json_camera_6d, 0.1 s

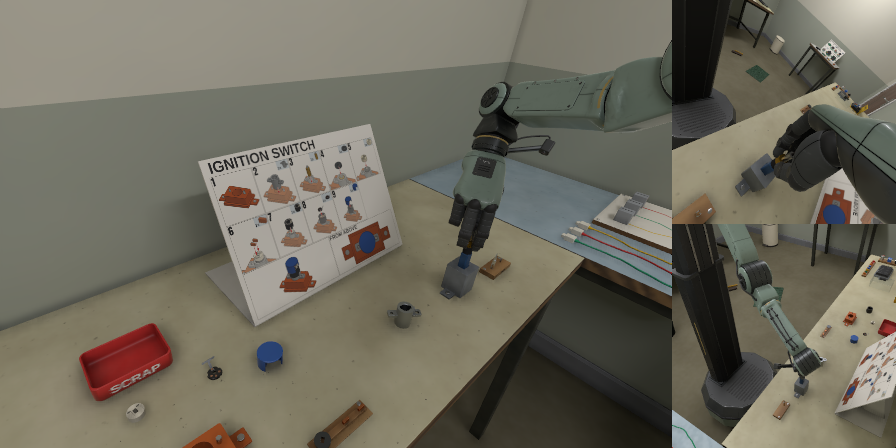R 267 28 722, -7 84 53, -44 45 -78, 5, tips 18 44 147, 31 68 150, 6 69 149, -14 52 67. Base. Camera 508, 7 -85 -52
{"arm": {"position": [0.267, 0.028, 0.722], "rotation": [0.894, 0.292, -0.341, -0.443, 0.448, -0.777], "gripper": 0.005, "thumb": [0.018, 0.044, 0.147], "index": [0.031, 0.068, 0.150], "middle": [0.006, 0.069, 0.149], "ring": [-0.014, 0.052, 0.067]}, "base": [0.000, 0.000, 0.000]}

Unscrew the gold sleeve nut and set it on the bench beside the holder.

{"arm": {"position": [0.267, 0.028, 0.720], "rotation": [0.933, 0.240, -0.269, -0.354, 0.467, -0.810], "gripper": 0.000, "thumb": [0.020, 0.068, 0.137], "index": [0.027, 0.051, 0.143], "middle": [0.007, 0.057, 0.143], "ring": [-0.014, 0.051, 0.068]}, "base": [0.000, 0.000, 0.000]}
